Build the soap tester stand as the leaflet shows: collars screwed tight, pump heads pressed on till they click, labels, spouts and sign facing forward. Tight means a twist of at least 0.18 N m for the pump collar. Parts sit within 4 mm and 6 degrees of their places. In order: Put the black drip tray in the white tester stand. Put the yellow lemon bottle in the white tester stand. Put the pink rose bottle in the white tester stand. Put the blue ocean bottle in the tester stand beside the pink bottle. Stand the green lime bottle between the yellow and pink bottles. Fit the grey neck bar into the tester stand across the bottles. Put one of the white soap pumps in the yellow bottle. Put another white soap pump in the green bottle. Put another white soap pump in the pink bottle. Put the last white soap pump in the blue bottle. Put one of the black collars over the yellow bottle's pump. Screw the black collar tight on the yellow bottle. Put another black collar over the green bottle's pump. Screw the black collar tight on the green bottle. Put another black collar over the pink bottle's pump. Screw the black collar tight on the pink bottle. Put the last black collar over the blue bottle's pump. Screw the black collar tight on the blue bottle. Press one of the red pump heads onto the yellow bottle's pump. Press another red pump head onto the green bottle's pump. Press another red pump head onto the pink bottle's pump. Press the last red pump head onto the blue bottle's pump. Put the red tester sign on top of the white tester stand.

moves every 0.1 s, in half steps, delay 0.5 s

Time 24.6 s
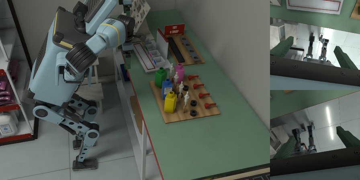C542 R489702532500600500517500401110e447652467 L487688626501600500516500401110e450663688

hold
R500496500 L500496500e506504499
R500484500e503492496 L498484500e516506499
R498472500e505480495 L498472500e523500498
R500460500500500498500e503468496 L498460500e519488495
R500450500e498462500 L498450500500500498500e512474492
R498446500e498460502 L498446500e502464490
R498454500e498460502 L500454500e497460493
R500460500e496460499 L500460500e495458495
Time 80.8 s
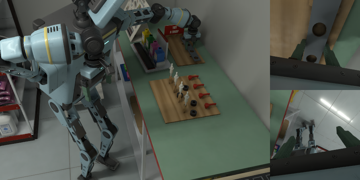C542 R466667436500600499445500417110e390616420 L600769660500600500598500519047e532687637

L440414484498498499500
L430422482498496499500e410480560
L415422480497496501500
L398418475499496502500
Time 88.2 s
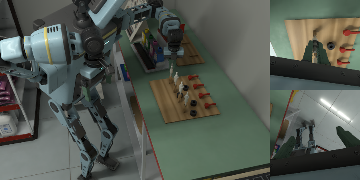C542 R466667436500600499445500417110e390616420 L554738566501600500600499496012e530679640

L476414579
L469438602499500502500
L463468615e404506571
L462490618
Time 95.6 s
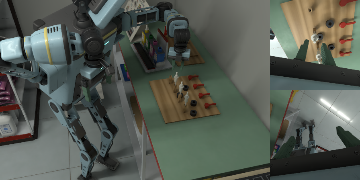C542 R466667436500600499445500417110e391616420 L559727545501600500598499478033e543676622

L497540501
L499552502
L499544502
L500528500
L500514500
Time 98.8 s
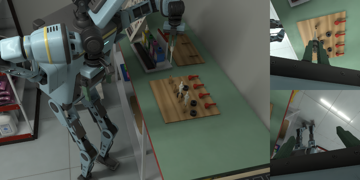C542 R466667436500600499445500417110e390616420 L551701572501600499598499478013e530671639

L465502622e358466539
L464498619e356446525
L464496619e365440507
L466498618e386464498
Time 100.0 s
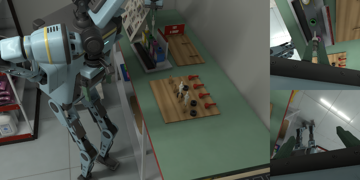C542 R466667436500600499445500417110e390616420 L529701649501600500598499478013e456666665

hold
hold
hold
L501500498
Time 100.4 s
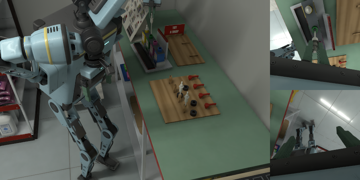C542 R466667436500600499445500417110e390616420 L528701654501600500598499478013e453667664

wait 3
L499508502
L501518503
L501534503501500503500
L499548502
L500564500500500500500e491522501
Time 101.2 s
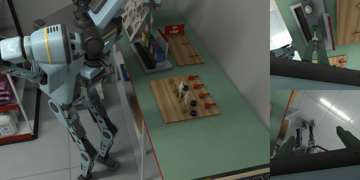C542 R466667436500600499445500417110e390616420 L528701654501600500598499478013e453667664

L500574500e491528501
L500576500e491524501
L498574499e494520500
L498566499e496518500
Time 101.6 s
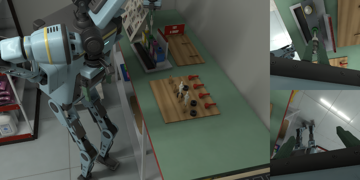C542 R466667436500600499445500417110e390616420 L528707655500600501598500478013e453667664

L498554499e498516499
L500538500
L500522500
L500508500
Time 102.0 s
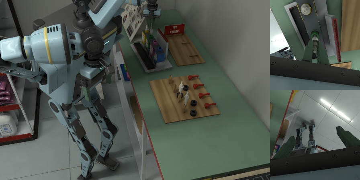C542 R466667436500600499445500417110e390616420 L528723655500600500598500478013e451672664

hold
hold
L499502502500500500521
hold
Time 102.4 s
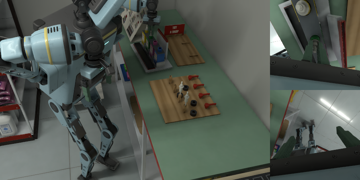C542 R466667436500600499445500417110e391616420 L528734654500600500598500478013e451675664

L500502500
hold
L501488498
L501470498
L503456488
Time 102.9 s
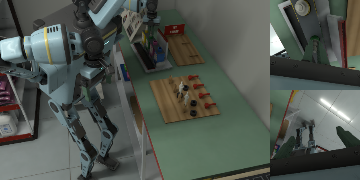C542 R466667436500600499445500417110e390616420 L528734655501600500598499478016e451676664

L509452467e516490504
L519462439e534496507
L528482410e553496509
L532496390e572496508
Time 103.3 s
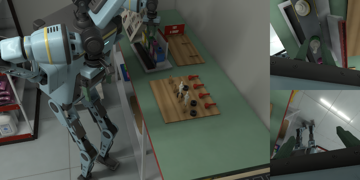C542 R466667436500600499445500417110e390616420 L528733654501600500598499478034e451675664

L535500378e590498507
L534500376e606500500
L534500376e619500491
L536500376e628504479
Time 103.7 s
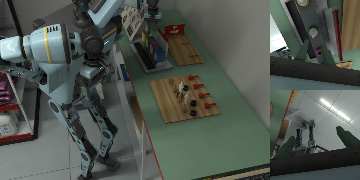C542 R466667436500600499445500417110e390616420 L530724647501600500598499478034e454673665

L537500374e635508467
L537500374
L536500376
L534502376500500500500
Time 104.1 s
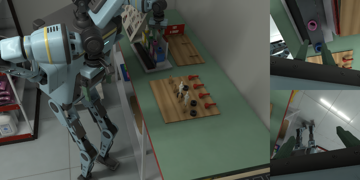C542 R466667436500600499445500417110e390616420 L537724621501600501598500478034e474672666

L535500374
L535500374
L534502376
L537502374
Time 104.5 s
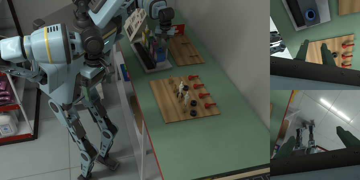C542 R466667436500600499445500417110e390616420 L545723593501600500598499478034e503673659

L537502374e572504383
L534506380e557500387
L531512389499500497500
L525514413
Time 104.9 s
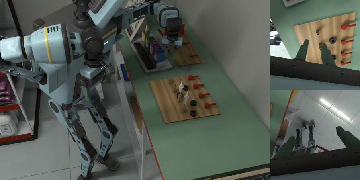C542 R466667436500600499445500417110e390616420 L552724566500600500598500478034e530676640

L517512442
L510508470
L505504489
hold
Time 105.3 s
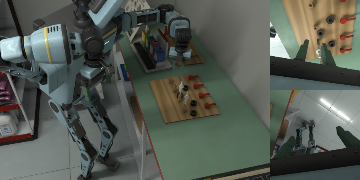C542 R466667436500600499445500417110e390616420 L560724538500600500598500478034e547678614

hold
hold
hold
hold
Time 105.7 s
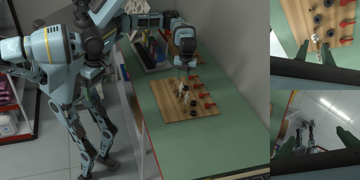C542 R466667436500600499445500417110e390616420 L563727524500600500598500478034e551679600

L499500502
hold
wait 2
L499510502
L497522501
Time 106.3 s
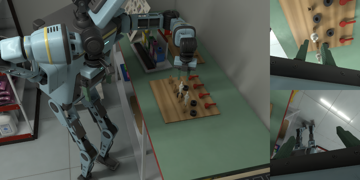C542 R466667436500600499445500417110e390616420 L564727524500600499598499478034e551679600

L497540501
L499550502
L499544502
L502530501
L500514500
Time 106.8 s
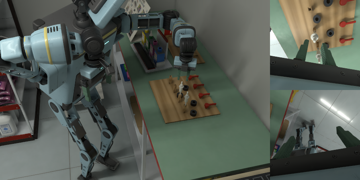C542 R466667436500600499445500417110e390616420 L563728524500600499598499478034e551680601

hold
hold
hold
L502500501500500500466
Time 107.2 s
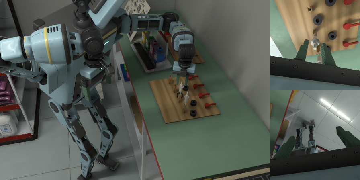C542 R466667436500600499445500417110e390616420 L563737524500600499598500478034e550684601

hold
L500500500
hold
hold
hold
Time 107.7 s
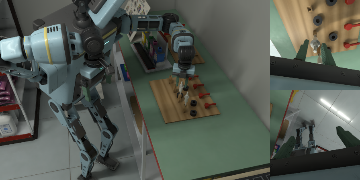C542 R466667436500600499445500417110e390616420 L563739524500600499598499478034e550685601

L500490500
L500474500e503482499
L500446500
L500416500
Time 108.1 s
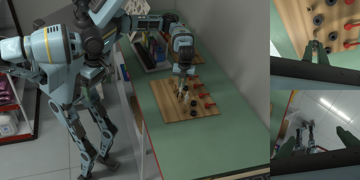C542 R466667436500600499445500417110e390616420 L563739524500600499598499478013e550685601

L497396507
L492392525
L486400550
L478414580e478462564
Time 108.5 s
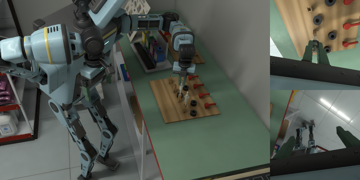C542 R466668436500600499445500417110e390616420 L563735524500600499598499478013e550683601

L473438603
L469468617
L467492621
L467498621
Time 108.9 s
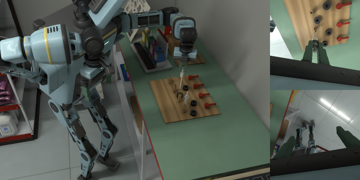C542 R466667436500600499445500417110e390616420 L562712528501600499598499478013e550675603

L466500620
L466502620
L466502620
L467500621
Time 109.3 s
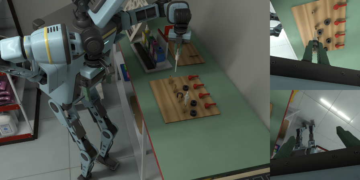C542 R466668436500600500445500417110e390616420 L556701551501600499598498478013e543670621

L467500621e389518569
L467502621499500502500e381514559
L466502620e366488551
L466500620e359456537
